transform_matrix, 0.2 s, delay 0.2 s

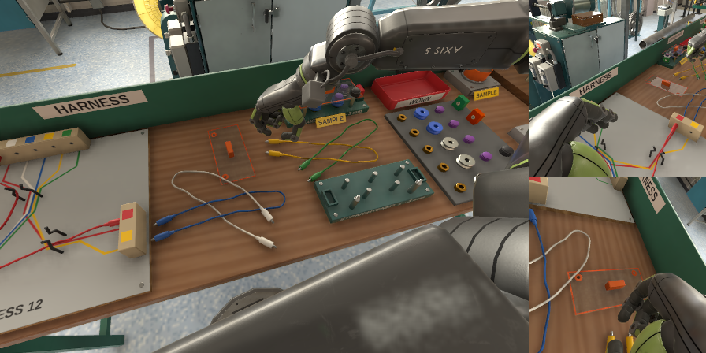R 390 -184 114, -12 0 -99, 73 68 -9, 10, tips 17 29 106, 17 66 108, 7 43 74, -10 40 66, -21 39 60. L 393 454 259, -34 -50 -79, -77 64 -8, 96, tips 15 12 123, 21 -106 124, 4 -106 125, -13 -107 122, -28 -104 102. Base. Head -23 57. Camera 86 -29 487, 51 -21 -84, -39 -92 0
right matrix: -0.675 0.729 -0.117 0.390 0.734 0.680 -0.001 -0.184 0.078 -0.087 -0.993 0.114; gripper: 0.010; thumb: 0.017 0.029 0.106; index: 0.017 0.066 0.108; middle: 0.007 0.043 0.074; ring: -0.010 0.040 0.066; little: -0.021 0.039 0.060
left matrix: -0.546 -0.767 -0.337 0.393 -0.583 0.637 -0.504 0.454 0.602 -0.079 -0.795 0.259; gripper: 0.096; thumb: 0.015 0.012 0.123; index: 0.021 -0.106 0.124; middle: 0.004 -0.106 0.125; ring: -0.013 -0.107 0.122; little: -0.028 -0.104 0.102
base: 0.000 0.000 0.000
head: -0.398 0.989

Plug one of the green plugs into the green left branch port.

right matrix: -0.675 0.728 -0.118 0.391 0.734 0.679 -0.002 -0.184 0.079 -0.088 -0.993 0.114; gripper: 0.011; middle: 0.007 0.044 0.074
left matrix: -0.545 -0.767 -0.338 0.394 -0.581 0.637 -0.506 0.454 0.604 -0.079 -0.793 0.259
base: -0.009 -0.070 -0.003
head: -0.397 0.988
